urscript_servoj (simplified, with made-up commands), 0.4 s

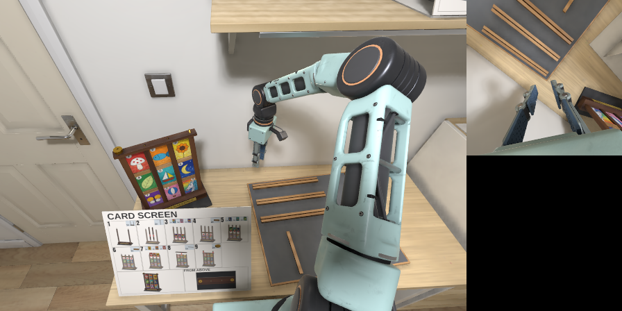R joints 25 53 39 88 -39 53 -31, 591 0 194, 0 0 -100, -84 55 0, 36. Torso joints 444. Base. Camera 0 131 831, 69 -4 -72, -5 -100 0
servoj([0.4408, 0.9298, 0.6750, 1.5273, -0.6777, 0.9260, -0.5342])
rq_move(188)
set_torso([0.444])
set_base([0.000, 0.000, 0.0000])

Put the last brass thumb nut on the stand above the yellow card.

servoj([0.4413, 0.9310, 0.6755, 1.5260, -0.6772, 0.9263, -0.5353])
set_base([-0.003, -0.052, -0.0019])
